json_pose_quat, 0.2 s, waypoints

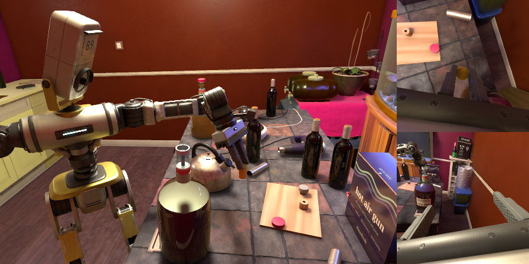R 248 -321 491, 71 69 -13, 68 -62 40, 110. L 488 421 308, 41 18 -90, 40 -91 0, 23. Base. Camera 1028 -4 707, -82 42 -39, 48 88 -5
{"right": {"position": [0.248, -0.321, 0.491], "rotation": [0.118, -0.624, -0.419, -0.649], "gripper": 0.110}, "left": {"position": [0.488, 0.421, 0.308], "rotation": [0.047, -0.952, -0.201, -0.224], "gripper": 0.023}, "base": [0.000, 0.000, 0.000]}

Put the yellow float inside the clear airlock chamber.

{"right": {"position": [0.248, -0.322, 0.491]}, "left": {"position": [0.475, 0.391, 0.354], "rotation": [0.029, -0.967, -0.117, -0.225], "gripper": 0.018}}
